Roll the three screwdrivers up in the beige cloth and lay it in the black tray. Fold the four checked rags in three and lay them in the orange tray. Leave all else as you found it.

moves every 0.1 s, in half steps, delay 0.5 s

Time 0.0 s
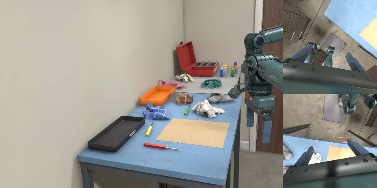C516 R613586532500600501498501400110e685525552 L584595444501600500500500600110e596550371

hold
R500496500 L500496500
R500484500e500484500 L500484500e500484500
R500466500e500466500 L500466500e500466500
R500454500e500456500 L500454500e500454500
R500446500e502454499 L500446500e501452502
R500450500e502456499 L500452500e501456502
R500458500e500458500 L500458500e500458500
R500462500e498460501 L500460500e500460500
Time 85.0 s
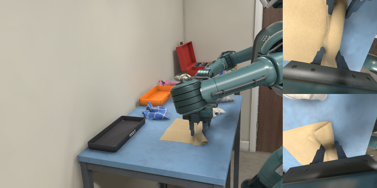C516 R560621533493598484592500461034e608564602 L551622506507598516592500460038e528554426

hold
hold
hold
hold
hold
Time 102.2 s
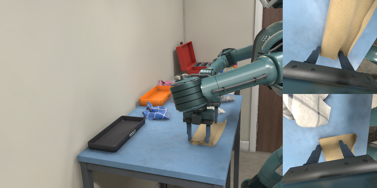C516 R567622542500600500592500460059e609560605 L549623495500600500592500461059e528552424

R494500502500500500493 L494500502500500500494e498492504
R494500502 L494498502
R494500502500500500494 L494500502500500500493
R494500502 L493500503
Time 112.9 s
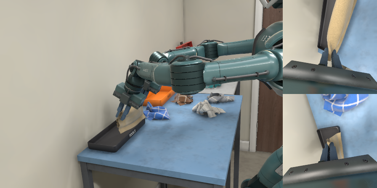C516 R488594547457588519581547465003e578545576 L470595499456588519581548465012e527538420

R484524505502500506500 L487524506502500506500
R490534503 L491534505
R493538503 L494536505
R497532503 L496530501
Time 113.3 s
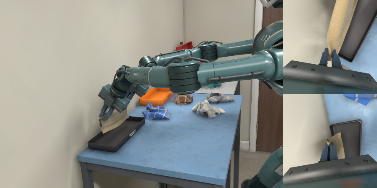C516 R472594551446581523574558467003e573545564 L454596503446581524574559468012e526540428

R498516501 L498516501
hold
hold
hold
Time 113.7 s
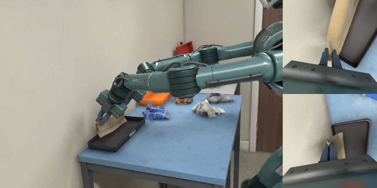C516 R469600552444579525572561468003e572549559 L451601505444579525572562468012e526544431

R500500500
hold
hold
R502508499 L502508499
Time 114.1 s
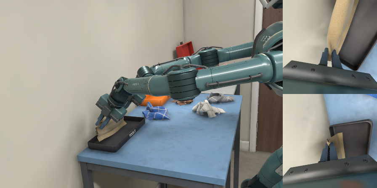C516 R469603553444579525572561468003e572551556 L450604505443579525572562469012e526546433

R503516497 L505516496
R505520496499500498500 L506522495500500497500
R506520495 L507520497499500496500
R509520495497500497500 L507520497497500497500
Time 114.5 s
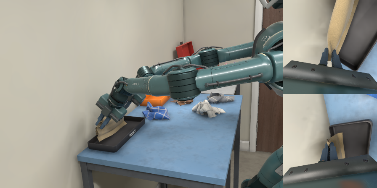C516 R469603553444579525572561468003e572551556 L450604505443579525572562469012e526546432

R512518496498500494500 L512518496496500495500
R513516494497498493500 L516516495497500493500
R515514493497500493500 L516514492498500491500
R518514493497500493500 L516514492498500491500
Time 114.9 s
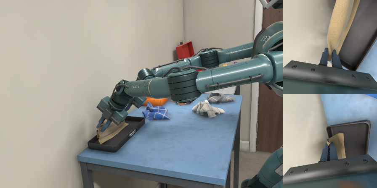C516 R470607552444579524573561468003e572552556 L451608504444579525573561469012e526547432

R519512492498500491500 L518512493497500493500
R519514492497500490500 L519512492495500491500
R519514492495500491500 L521514491494500489500
R521514491495500491500 L521516491496500488500
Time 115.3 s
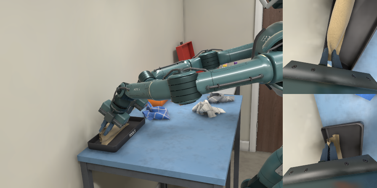C516 R472611551448582522576557467003e573554556 L454612503448582523575557467012e526549432

R522514492496500488500 L521516491496500488500
R519512492496500488500 L519514492496500488500
R515510493496500488500 L515512493494500489500
R509506495 L510508497497500493500
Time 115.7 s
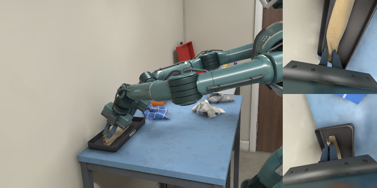C516 R476614549453586520579551466003e573555557 L458614501453586520579551466012e526549431

L503504497497500497500
L500500500
hold
hold
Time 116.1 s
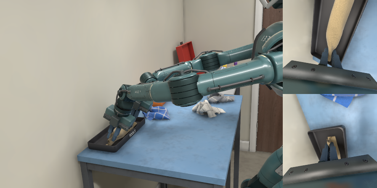C516 R480616547460590517583543464003e574556558 L462617500461590518583543464012e526550431

hold
R498500501
hold
R498500501
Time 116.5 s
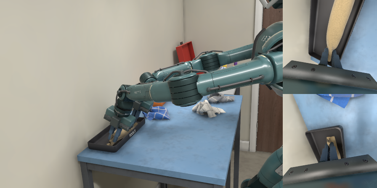C516 R481617547462591516584541464003e574556557 L463618499463591516584541464012e526550431

hold
hold
hold
hold
hold
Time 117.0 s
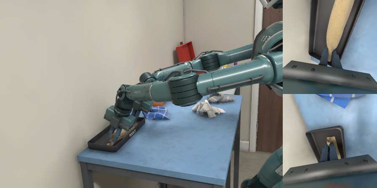C516 R481617547462591516584541464003e573556557 L463618499463591516584541464012e526550431

R502502499499500498500 L502504499
R502506499 L502508499499500498500
R502510499499500496500 L500510497497500497500
R503510497499500496500 L502510499497500497500
R503508497 L502510499497500497500
R502506499499500498500 L502508499497500497500
hold
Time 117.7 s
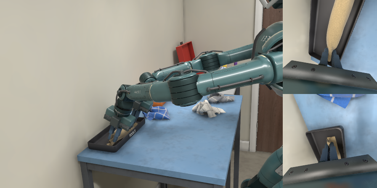C516 R481617547463591516584541464003e573556557 L463618499463591516584541464012e526550431

hold
hold
hold
R498500501500500497510 L497502500500500500510
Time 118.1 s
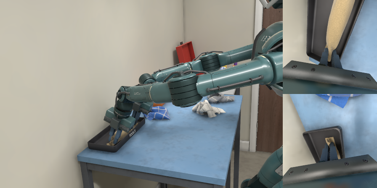C516 R482619546465592515585538464003e573556555 L463620499465592515585539463012e527551432

R498500504500500497514 L497502500500500500508
R497498503
R500498503500502500503
L500498500500500500504
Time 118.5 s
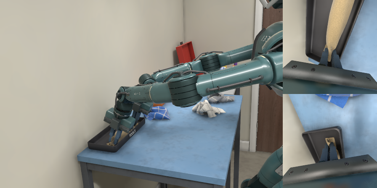C516 R482619546465593515585538463003e573556554 L463620499465593515585538463012e527551433

R500500500501500502504 L500498500500500500508
hold
hold
hold
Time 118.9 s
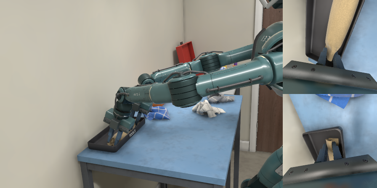C516 R481619547466593515585537463020e573556552 L463621499465593515585538463020e527551433

R503490500 L502490499e499488496
R507480499 L505478496e498482488
R510470500 L508468494e497480484
R514468499499500498503 L511466491
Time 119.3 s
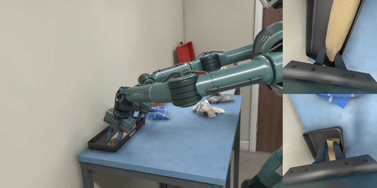C516 R481619547466593515585537463024e573556553 L463620499465593515585538463028e527551433

R518464500 L511462488500500497500
R524460504499500498507e508480548 L516458485500500497507
R536452512499500498500 L519452476500500497500
R549448519499500496506 L526446469497500497508
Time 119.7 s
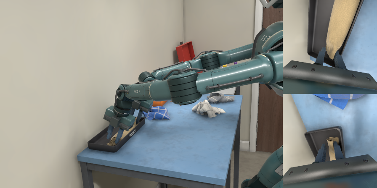C516 R482616547466593515585538463024e573555555 L463617498465593515585538463028e526549432

R550452524499500496500 L525450467497500497500
R542460520499500496500 L523462471499500496500
R523478512497500497500 L512480483
R508494504 L503494495
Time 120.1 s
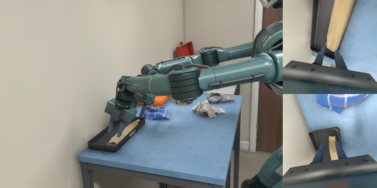C516 R486608547466593515585537463034e575552564 L466609496466593515585537463035e526545427

hold
hold
hold
hold
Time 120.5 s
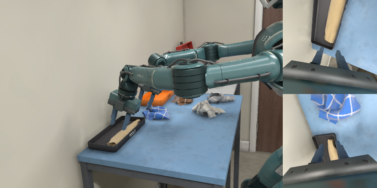C516 R496598552468594514586535463040e580548578 L471599489469594514586534463040e527540418

hold
R499500498
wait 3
B500499500
B500496500
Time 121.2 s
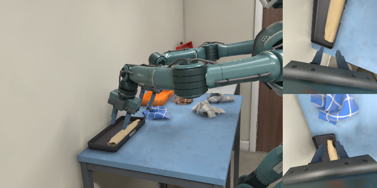C516 R496598552469594514586534462040e580548579 L471599489469594514586534463040e528540417

B500493500
B500489500
B500484500
B500480499
B501477499
B501474499
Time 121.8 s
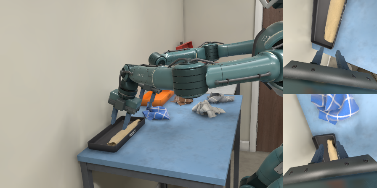C516 R496598552469594514586534462040e580548579 L472599489469594514586534463040e528540418

B500472500
B500469500
B500466499
B501465499
